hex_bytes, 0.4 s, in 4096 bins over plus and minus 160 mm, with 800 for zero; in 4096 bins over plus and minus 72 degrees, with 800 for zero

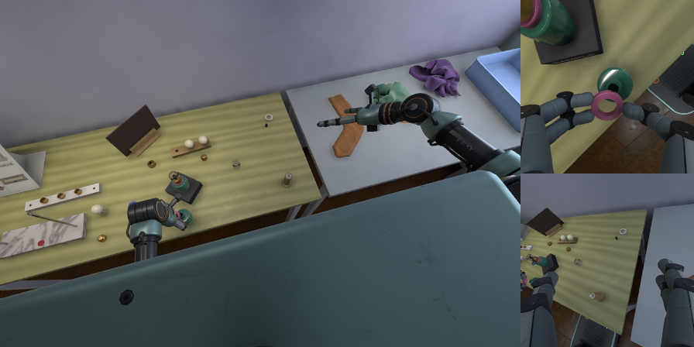R 248 586 463, -60 68 42, 77 35 54, 126, tips 0 -75 146, 12 74 147, -12 74 147. L -315 812 196, -5 98 20, 77 17 -62, 32, tips 0 26 130, 12 -23 131, -12 -23 131. Base. Camera 904, 0 91 42, 100 0 0

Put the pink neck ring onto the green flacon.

80080080080080080000080080080080080080080080080086383483D7F58057FEDE0800800800800800800800800800800800800
